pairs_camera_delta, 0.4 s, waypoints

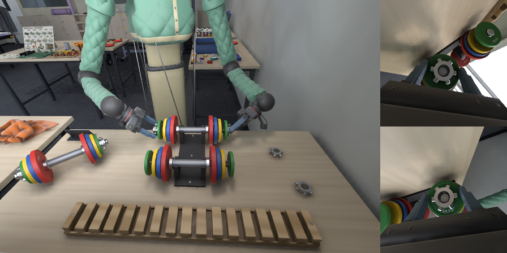R -163 15 815, 79 48 39, 5 -68 73, 72. L 184 18 792, -77 63 -10, -6 -23 -97, 72. Base. Camera 1365, -3 -80 -59

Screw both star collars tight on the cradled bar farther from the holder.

R: position x=-40 y=-25 z=-19 rotation rx=-1.3 ry=-1.3 rz=+2.7 | L: position x=+40 y=-36 z=+2 rotation rx=+1.7 ry=+0.3 rz=-4.7 grip=-40 | base forward=+0 left=+0 turn_left=+0.0
